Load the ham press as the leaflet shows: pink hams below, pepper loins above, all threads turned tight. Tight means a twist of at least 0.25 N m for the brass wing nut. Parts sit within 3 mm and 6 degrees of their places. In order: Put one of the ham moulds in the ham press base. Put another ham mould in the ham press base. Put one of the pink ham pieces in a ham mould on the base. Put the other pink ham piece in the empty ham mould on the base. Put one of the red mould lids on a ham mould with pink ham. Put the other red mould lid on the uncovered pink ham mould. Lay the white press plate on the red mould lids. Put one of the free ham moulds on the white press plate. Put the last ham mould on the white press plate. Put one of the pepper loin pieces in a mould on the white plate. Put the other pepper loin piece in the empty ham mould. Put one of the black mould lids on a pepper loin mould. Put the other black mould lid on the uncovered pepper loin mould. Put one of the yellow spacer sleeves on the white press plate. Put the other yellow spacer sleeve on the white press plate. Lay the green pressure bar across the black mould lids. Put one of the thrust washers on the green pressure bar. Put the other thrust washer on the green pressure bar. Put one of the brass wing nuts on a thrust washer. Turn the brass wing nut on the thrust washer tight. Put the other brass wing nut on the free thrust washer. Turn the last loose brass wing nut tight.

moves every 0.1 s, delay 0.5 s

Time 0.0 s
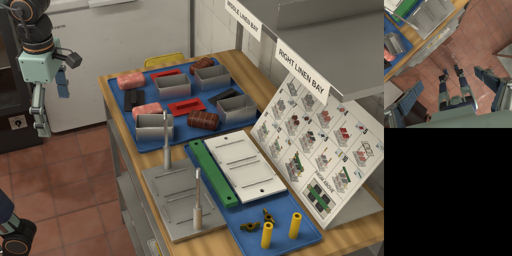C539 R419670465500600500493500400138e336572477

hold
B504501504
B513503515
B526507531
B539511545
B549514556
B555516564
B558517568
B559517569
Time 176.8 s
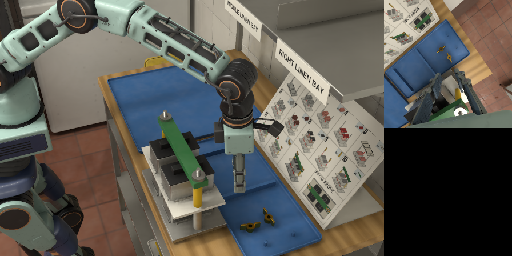C539 R531703444510599506510505401040e447611476

R511514503
R504505501
R501501500
hold
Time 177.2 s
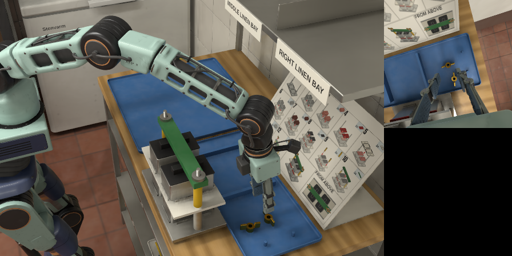C539 R546723447517598509539501408060e455630472

hold
hold
hold
hold
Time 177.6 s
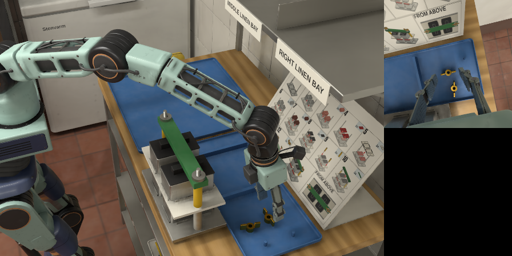C539 R549727448519598509541500409065e457634472

R501507501500501500500
R501515501
R501521501500501501500
R500521500
R500516500
R500510500500500499481
R500504500
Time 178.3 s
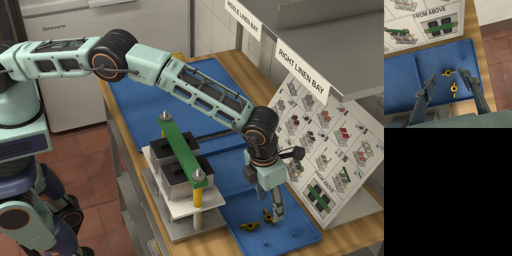C539 R549729448519598509540500409065e457635472

R500502500
hold
hold
hold
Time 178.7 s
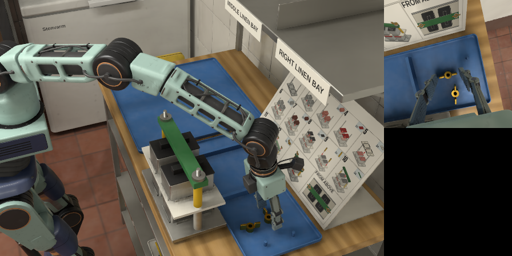C539 R549736448518598508540500408065e458639472

hold
hold
hold
hold
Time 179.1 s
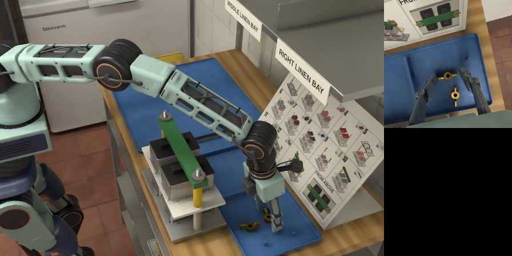C539 R549737448519598508540500408065e458639472

R500490500500500500492
R498477500500499500500
R492459500500496500500
R485448500500494501500
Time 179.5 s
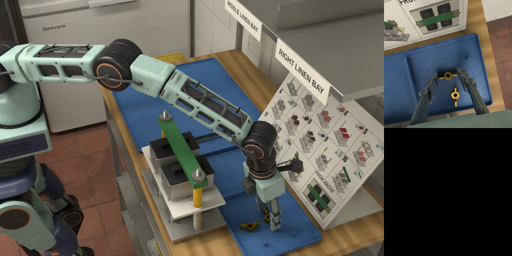C539 R549737448519598508540500408052e458639472

R476442499500493501500
R469445498500493501500
R464448496500493500500
R461449495501492501500
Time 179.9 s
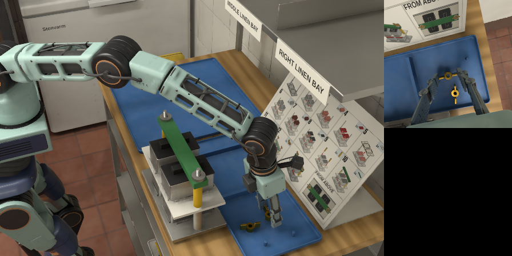C539 R548731449519598509541500409052e456632472

R458452494501492501500
R456457493500493501500
R455464493500494501500
R457471493501495501500
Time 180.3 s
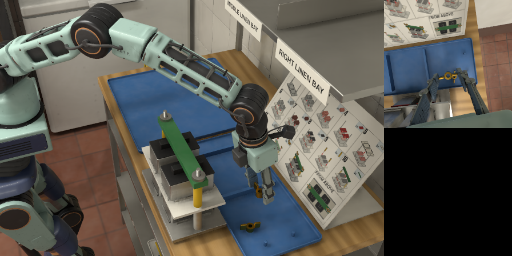C539 R537706448518598510550499413052e444610472

R467482494501497501500
R479492496
R490498498
hold
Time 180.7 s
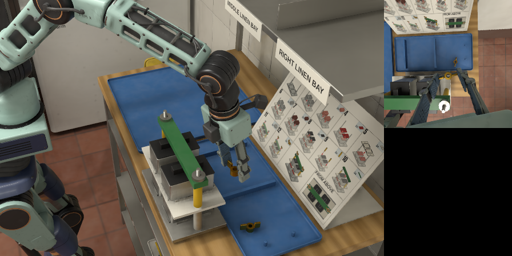C539 R519686445518598512559499419052e428594473

hold
hold
hold
hold
